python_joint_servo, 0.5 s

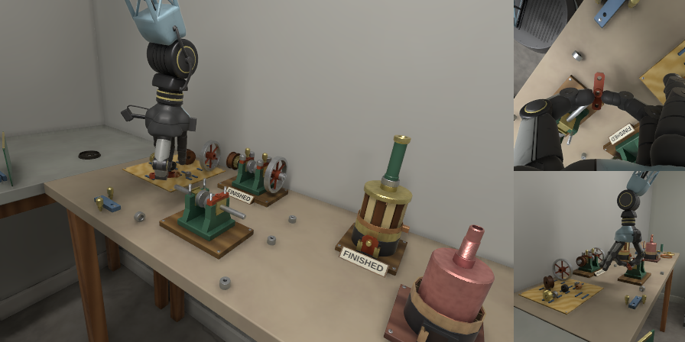R joints 2 31 0 120 7 34 -39, 602 -4 963, -6 7 -100, 86 50 -2, 10, tips 0 -20 158, 30 108 169, 0 13 159, -30 111 168. Torso joints 569. Base. Camera 68 -464 1253, 87 35 -36, 40 -91 9
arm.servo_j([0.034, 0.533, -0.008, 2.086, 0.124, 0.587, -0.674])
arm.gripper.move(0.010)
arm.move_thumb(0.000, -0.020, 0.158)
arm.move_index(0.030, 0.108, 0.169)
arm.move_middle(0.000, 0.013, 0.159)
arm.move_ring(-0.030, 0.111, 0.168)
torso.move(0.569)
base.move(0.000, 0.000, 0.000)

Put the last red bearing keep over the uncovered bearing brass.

arm.servo_j([0.264, 0.513, 0.122, 2.015, -0.113, 0.775, -1.348])
arm.gripper.move(0.000)
arm.move_thumb(0.000, -0.018, 0.157)
arm.move_index(0.030, 0.109, 0.169)
arm.move_middle(0.000, 0.009, 0.157)
arm.move_ring(-0.030, 0.116, 0.164)
